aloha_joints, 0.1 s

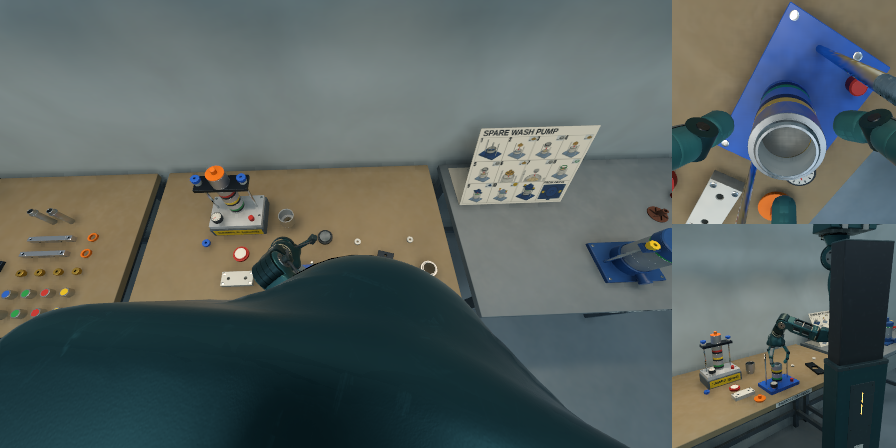R joints -59 -11 121 -25 -78 -142, 265 217 135, 0 0 -100, -95 -33 0, 75, tips 0 -46 152, 40 23 153, -40 23 152. Torso joints 818. Base. Camera 90 18 892, 43 13 -89, 29 -96 0
[-1.027, -0.195, 2.108, -0.436, -1.357, -2.477, 0.51, 0.000, -0.046, 0.152, 0.040, 0.023, 0.153, -0.040, 0.023, 0.152, 0.818, 0.000, 0.000, 0.000]

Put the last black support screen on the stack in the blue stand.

[-1.006, -0.136, 2.198, -0.425, -1.491, -2.548, 0.51, 0.000, -0.046, 0.152, 0.040, 0.023, 0.153, -0.040, 0.023, 0.152, 0.818, 0.000, 0.000, 0.000]
